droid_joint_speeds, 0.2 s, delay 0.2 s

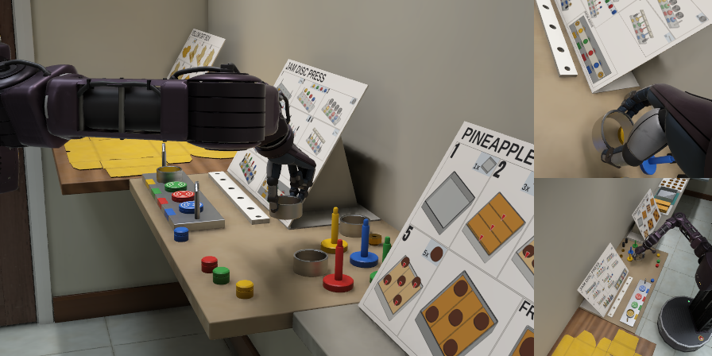R joints 110 77 -117 119 63 -53 48, 473 -297 89, 0 0 -100, 100 6 0, 49, tips 12 7 105, 20 69 105, 5 69 105, -8 34 50, -18 33 45. Torso joints 578. Base. Camera -443 -1050 463, 73 63 -27, 66 -75 1

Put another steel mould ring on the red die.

[0.00, -0.68, 0.07, 0.14, -0.14, -0.29, 0.92, 0.57, 0.000, 0.000, 0.000, 0.000, 0.000, 0.000, 0.000, 0.000, 0.000, 0.000, 0.005, -0.008, -0.001, 0.005, -0.003, 0.000, 0.000, 0.000, 0.00]
